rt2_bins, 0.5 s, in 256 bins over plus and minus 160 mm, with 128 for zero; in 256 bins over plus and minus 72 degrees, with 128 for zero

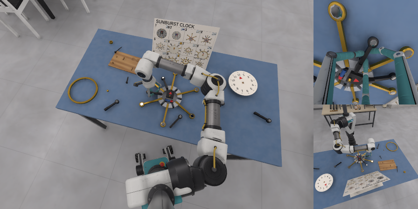R 574 -91 843, -1 -15 -99, 89 -46 6, 18, tips 0 -10 197, 16 8 199, -16 9 200. Base. Camera 141 -18 1753, 35 -8 -93, -22 -98 0

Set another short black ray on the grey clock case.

0 128 128 126 128 128 128 249 128 123 130 130 134 129 124 134 130 128 128 128
